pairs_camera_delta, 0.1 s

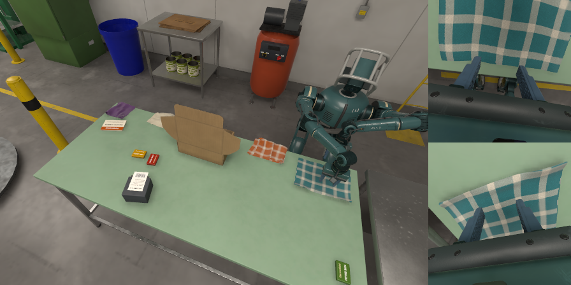R 593 205 1105, 1 63 77, -90 -33 28, 55. L 680 92 1222, -11 82 57, -90 -32 29, 62. Base. Camera 1857, 2 -68 -74

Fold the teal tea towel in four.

R: position x=+7 y=+29 z=+23 rotation rx=+0.8 ry=-2.6 rz=-3.5 grip=+1 | L: position x=-11 y=+24 z=+30 rotation rx=-0.6 ry=-3.4 rz=-2.6
